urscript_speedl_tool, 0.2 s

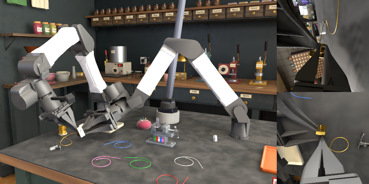R -211 268 786, 43 89 14, -46 35 -81, 0. L -197 284 795, -61 30 -73, 39 92 5, 10. Camera 1179, 0 18 98, 100 0 0

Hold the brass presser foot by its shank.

speedl(in_tool([-0.018, -0.005, -0.003, 0.00, 0.00, 0.00]), a=5) # right
rq_move(255) # right
speedl(in_tool([0.019, -0.004, -0.003, 0.00, -0.02, 0.00]), a=5) # left
rq_move(254) # left
